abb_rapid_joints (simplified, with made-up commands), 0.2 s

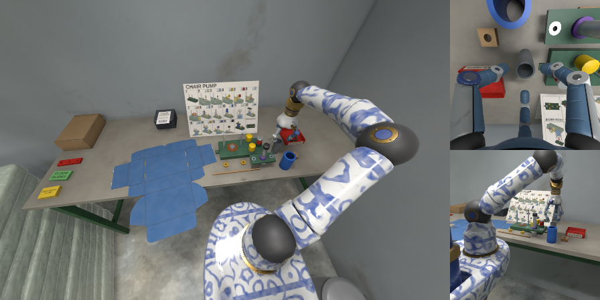R joints -106 -51 -106 92 -50 76 -50, 490 -233 122, 0 0 -100, 53 85 0, 58, tips 0 -37 146, 32 18 146, -32 18 146. Torso joints 481. Base. Head -10 51. Camera 15 138 679, 61 -11 -78, -17 -99 0
MoveAbsJ [-106.2,-50.7,-105.9,92.0,-50.0,76.2,-50.2], v10, fine, tool0;
g_MoveTo 57.8;
Set_thumb [0.0,-37.2,146.4];
Set_index [31.7,18.3,146.4];
Set_middle [-32.0,18.2,146.3];
Set_torso [481.0];
Set_base [0.0,0.0,0.0];
Set_head [-9.8,51.4];

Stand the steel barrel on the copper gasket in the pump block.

MoveAbsJ [-106.2,-50.9,-106.2,92.5,-50.4,75.6,-49.9], v30, fine, tool0;
g_MoveTo 58.2;
Set_thumb [0.0,-37.4,146.4];
Set_index [32.0,18.5,146.4];
Set_middle [-32.3,18.4,146.4];
Set_head [-9.9,51.2];
